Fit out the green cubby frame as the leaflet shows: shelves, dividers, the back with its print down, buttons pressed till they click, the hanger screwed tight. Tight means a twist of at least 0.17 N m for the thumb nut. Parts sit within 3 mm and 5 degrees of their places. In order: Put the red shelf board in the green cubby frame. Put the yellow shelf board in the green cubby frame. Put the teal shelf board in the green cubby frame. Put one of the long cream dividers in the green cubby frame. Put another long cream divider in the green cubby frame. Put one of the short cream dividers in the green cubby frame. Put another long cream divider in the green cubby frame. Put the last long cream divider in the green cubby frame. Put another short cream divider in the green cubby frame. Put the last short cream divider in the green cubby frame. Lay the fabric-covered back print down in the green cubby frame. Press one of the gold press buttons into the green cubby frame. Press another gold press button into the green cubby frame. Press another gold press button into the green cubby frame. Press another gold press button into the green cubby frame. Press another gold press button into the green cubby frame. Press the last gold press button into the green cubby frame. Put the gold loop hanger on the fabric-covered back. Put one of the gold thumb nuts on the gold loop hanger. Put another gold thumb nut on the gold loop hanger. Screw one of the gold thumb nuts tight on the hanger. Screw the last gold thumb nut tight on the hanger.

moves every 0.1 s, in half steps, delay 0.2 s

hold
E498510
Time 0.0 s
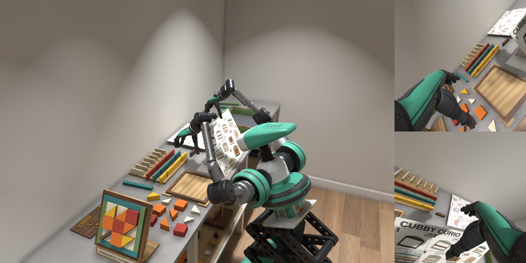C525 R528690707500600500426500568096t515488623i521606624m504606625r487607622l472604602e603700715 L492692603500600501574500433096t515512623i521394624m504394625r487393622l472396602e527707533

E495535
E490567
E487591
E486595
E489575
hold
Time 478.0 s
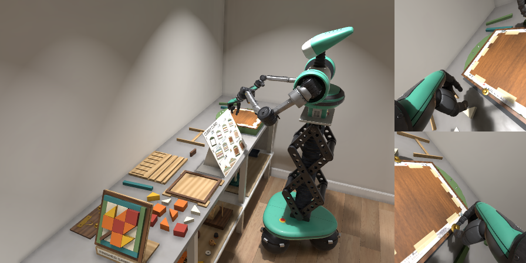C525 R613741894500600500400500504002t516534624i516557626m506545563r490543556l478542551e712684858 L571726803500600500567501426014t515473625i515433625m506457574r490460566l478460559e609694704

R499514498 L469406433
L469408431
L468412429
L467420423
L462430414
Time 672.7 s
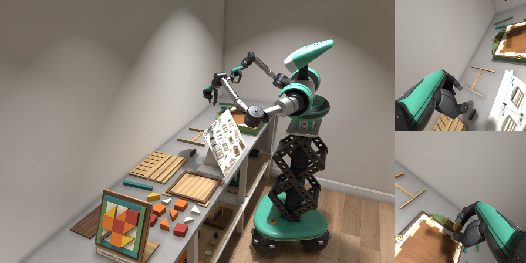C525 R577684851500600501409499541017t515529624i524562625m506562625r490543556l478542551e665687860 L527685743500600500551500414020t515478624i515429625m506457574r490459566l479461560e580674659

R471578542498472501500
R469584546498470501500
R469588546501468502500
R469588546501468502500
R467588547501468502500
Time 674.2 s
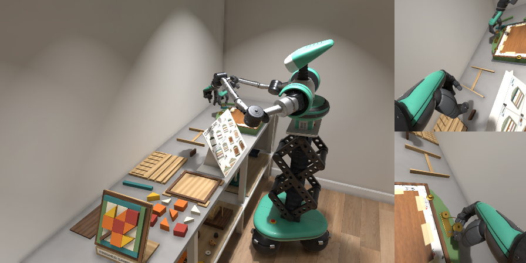C525 R557743881500600499403500474017t515529624i524562625m506562625r490543556l478542551e653697851 L527685743500600500551500414020t515478624i515429625m506457574r490459566l479461560e580674659

hold
hold
R502508499
R504516500
R505520502t500511497i499492497
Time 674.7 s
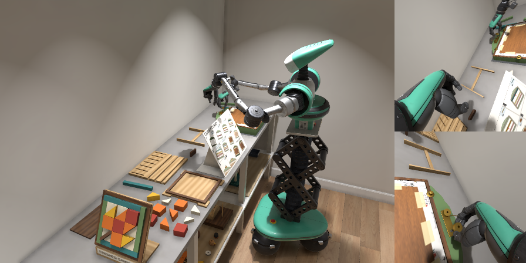C525 R557747881500600500403500474017t515529624i524562625m506562625r490543556l478542551e652697850 L527685743500600500551500414020t515478624i515429625m506457574r490459566l479461560e580674659

R504516503
R501510502
R500506500
R500504500
R502506499
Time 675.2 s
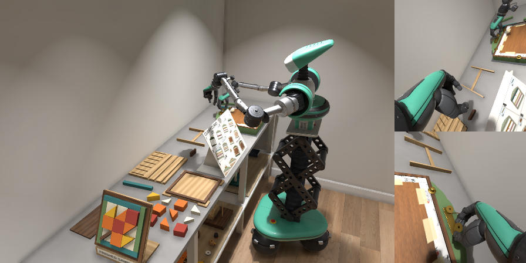C525 R558751881500600500403500474017t513529624i524561625m506562625r490543556l478542551e653698849 L527685743500600500551500414020t515478624i515429625m506457574r490459566l479461560e580674659

R500508500
R500508500t502512497i499493498
hold
R500500500
hold
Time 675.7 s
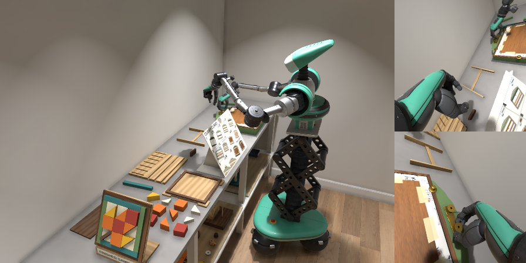C525 R558753881500600500403500474017t514529624i524561625m506561625r490543556l478542551e652699849 L528685743500600500551500414020t515478624i515429625m506457574r490459566l479461560e580674659

hold
R500502500502538499500
R502502499502576499500
R503502496500596500500
R502502499498598501500t503512497i498493498
R499502498500602500500
R499502498501610497500
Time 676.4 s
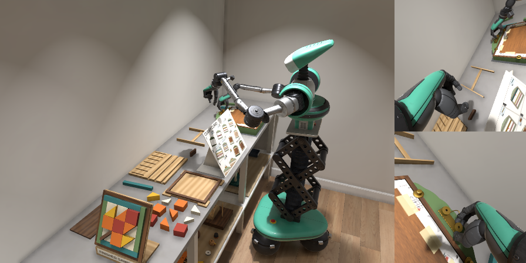C525 R558753881500600500401500515017t513529624i524561625m506562625r490543556l478542551e661704850 L528685743500600500551500414020t515478624i515429625m506457574r490459566l479461560e580674659

R499502498501616497500
R499502498502618499500
R499500498502616499500
R499500498501604497500
R498500501501592497500
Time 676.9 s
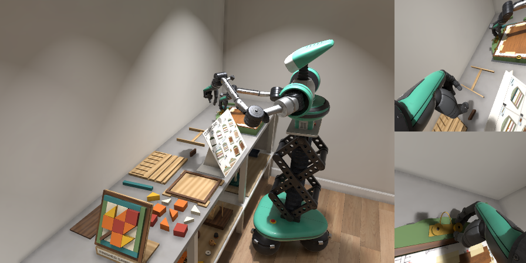C525 R558753881500600500455500589017t513529624i524561625m506562625r490543556l478542551e654708843 L528685743500600500551500414020t515478624i515429625m506457574r490459566l479461560e580674659

R497500499501572497500t504512497
R499500498501540497500
hold
hold
R500502500t504510498i499496498
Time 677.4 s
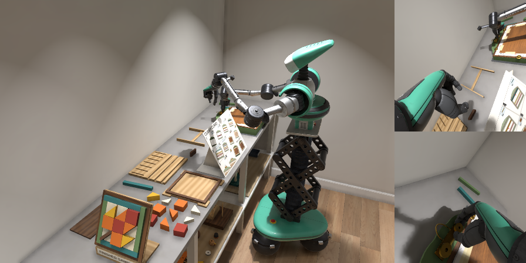C525 R558753881500600500523500597017t513529624i523560625m506562625r490543556l478542551e634698831 L527685743500600500551500414020t515478624i515429625m506457574r490459566l479461560e580674659

R500506500500494500500t501504499i500498499m500498499
R500506500500468500500t500499500i500501500m500501500
R500506500498440501500t500499500m500502500
R503504501497418499500t500498500i500502500m500502500
R504502500500402500500t499498500i500502500m500502500e593540558
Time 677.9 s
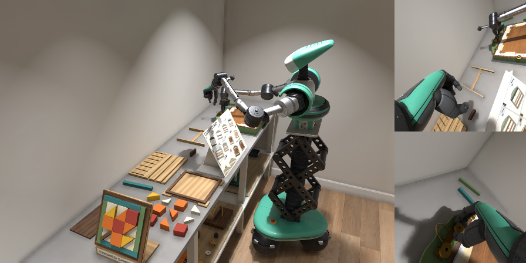C525 R558753881500600501516499599018t514529624i524561625m506563625r490543556l478542551e636700832 L528685743500600500551500414020t515478624i515429625m506457574r490459566l479461560e580674659

R504502498500388500500t499497500i500503500m500503500
R504502498500382500500m500502500
R502498499499382503500t500499500i500503500r500499502l500499501
R501498502499388503500t501500500r500498503l500499503
R501498502499394503500t501501500i500502500m500501500r500497504e514470531
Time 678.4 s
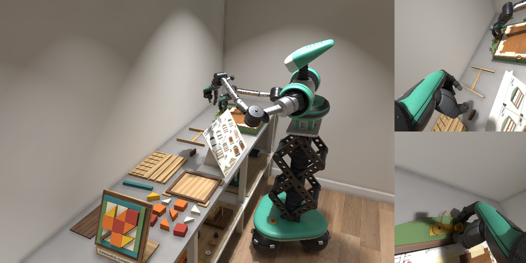C525 R558754881502600500436501577026t513525624i523564625m506567625r490543556l478542551e657708845 L528685743500600500551500414020t515478624i515429625m506457574r490459566l479461560e580674659

R501496502499400503500r500499506l501498503
R500496500496402502500l501498503
R498498496497414504500t501505500i501498501m500496501r500500505l501499505
R499498498499450503500t501506500i501502501
Rm500495500
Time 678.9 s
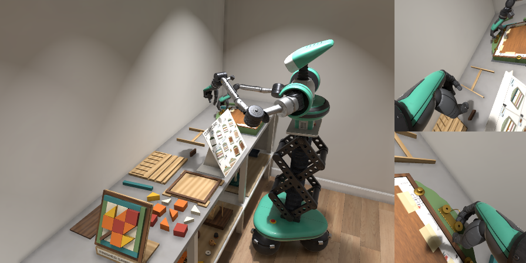C525 R558754882501600500400501496027t514526624i523567625m506568625r490540563l478539555e658702850 L528685743500600500551500414020t515478624i515429625m506457574r490459566l479461560e580674659

Rt501503499i500499500m500499499
R500500500500514500500t501507498i499495499m500499498r500500498l500501499
R500500500500550500500t501507498r500500497l501500497
R499500498500582500500t500505499l501501497
R500500496500596500500t501507498i500498499m500498500r500500497e546534503
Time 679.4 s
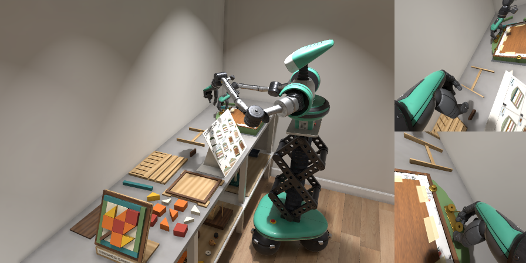C525 R558754881500600500403500477020t515529624i524566625m506563625r490540565l478539559e653699849 L528685743500600500551500414020t515478624i515429625m506457574r490459566l479461560e580674659

R498500496500598500500t502508498i500497499r500500497l500500498
R497500499502604499500t503509498m500497500l500500498
R497500499502612499500t504510498i500496500m500496499r500500497l500500498
R497500499502618499500i499496499l500501498
R496500500502620499500r500501497l500501498
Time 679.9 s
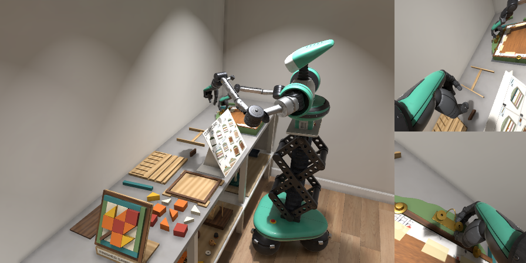C525 R558754881501600500415501553017t513531624i524564625m506562624r490540561l479540555e661707849 L528685743500600500551500414020t515478624i515429625m506457574r490459566l479461560e580674659

R496498500502612499500t504511497l500501498
R496498500502598499500t504511497m500498499r500501498
R495498503502588499500r500501499l500501499
R496498502501564497500t509512497m500496498
R498498501502534499500t513513497i500498500m500495498r500501499
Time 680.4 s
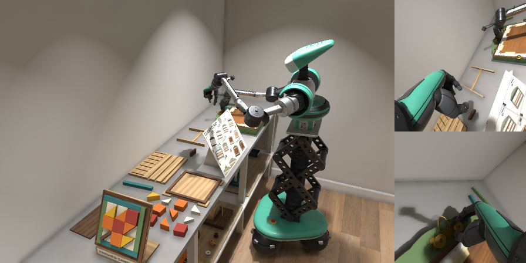C525 R558754881500600499495501600017t510530624i523563624m506562624r490541557l478541552e643705837 L528685743500600500551500414020t515478624i515429625m506457574r490459566l479461560e580674659

hold
hold
hold
R498496501t510509499m499497499r500501500
R502496499500496500500t503502500i500499500m500499500r500501500
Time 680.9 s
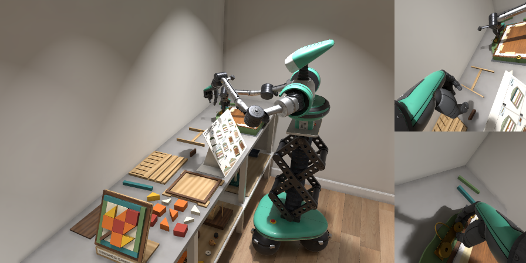C525 R559754881500600499523500597015t507531623i524562624m507562624r490542556l478542551e634698830 L528685743500600500551500414020t515478624i515429625m506457574r490459566l479461560e580674659

R500496500500464500500t500499500i500501500m500501500r500499500
R502498499500430500500t498498500m500501500r500499500e579552551
R503498501501404502500t499498500i500501500m500502500
R503500501500392500500t499497500i500502500m500503500
R502500499498384501500i500502500
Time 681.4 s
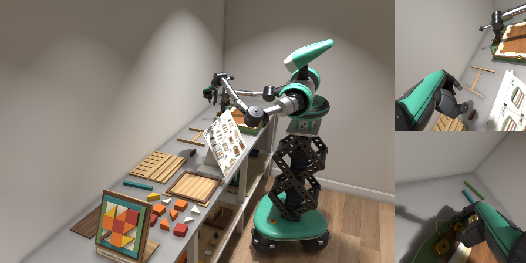C525 R558754881501600500500500600018t507530624i524563625m506563624r490542556l478542551e642704836 L527685743500600500551500414020t515478624i515429625m506457574r490459566l479461560e580674659

R500500500498382501500
R499498503499386503500
R499498503499392503500e528474536
R499498503497398504500t501499500i500499500
R499498503497402504500
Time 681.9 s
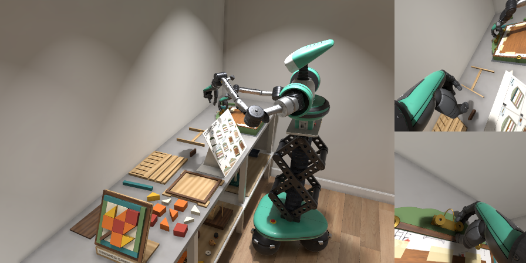C525 R558754881502600501417501555024t506527624i524566625m506566624r490542556l478542551e661707848 L528685743500600500551500414020t515478624i515429625m506457574r490459566l479461560e580674659

R497498504499404503500t508502501i500500501m500500501r500499506l501498506
R498496501499428503500t508506501m500497501r500498510l501497509
R499496498499464503500i500501500m500496500
Rt502504499i500497499m500499499l500500503
R500500500500502500500t502508498i499495499m500499499r500501499l500500499
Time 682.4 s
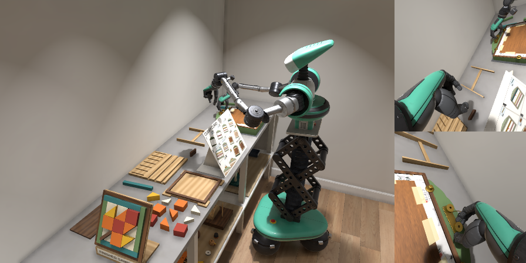C525 R558754881500600501403500478022t513528625i524566626m506565625r490540562l479540556e654699849 L527685743500600500551500414020t515478624i515429625m506457574r490459566l479461560e580674659

R500500500499530498500t502512496i499493498m500497498r500500497l501500497
R500500500499566498500t502510497i499495499m500497499l501500497
R502500499500590500500r500500497
R501500497500598500500t503510497i499495498r500500497l500500498
R501500497500600500500i499493498m500497499r500500497l500500498
